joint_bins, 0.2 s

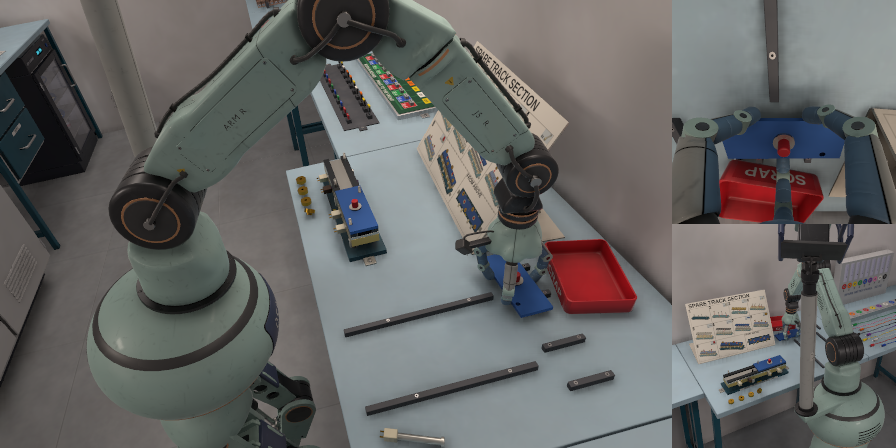R joints 10 42 96 2 37 -71, 518 -89 21, 0 0 -100, 49 87 0, 65, tips 0 -38 146, 31 14 145, -43 24 146. Torso joints 308. Base. Camera 179 -620 677, 7 77 -63, 97 -20 -13

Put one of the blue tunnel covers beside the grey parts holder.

128 128 128 128 128 128 90 128 128 128 128 128 128 128 129 128 128 128 128 128
